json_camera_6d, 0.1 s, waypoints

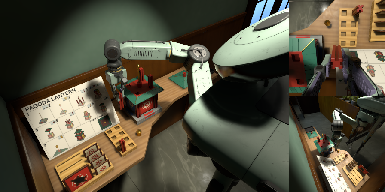R -124 -5 962, 3 76 65, -81 40 -43, 21. Base. Camera 889, -4 -75 -66
{"arm": {"position": [-0.124, -0.005, 0.962], "rotation": [0.588, 0.509, -0.629, -0.808, 0.403, -0.430], "gripper": 0.021}, "base": [0.000, 0.000, 0.000]}

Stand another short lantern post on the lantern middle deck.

{"arm": {"position": [-0.107, -0.098, 1.009], "rotation": [0.596, 0.510, -0.620, -0.802, 0.412, -0.431], "gripper": 0.010}, "base": [0.000, 0.000, 0.000]}
